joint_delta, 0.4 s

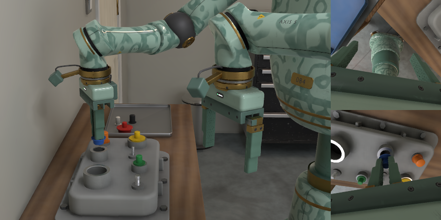R joints 41 24 -36 74 80 -120 70, 502 -254 126, -1 0 -100, -9 -100 0, 12. L joints 71 28 -90 103 102 -102 108, 397 91 191, 0 0 -100, 0 -100 0, 110. Torso joints 514. Base. Camera 868 689 525, -47 -82 -33, -87 49 1

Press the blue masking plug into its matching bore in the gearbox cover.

R491488494458452563450488 L500499500499500500500500 B500500500
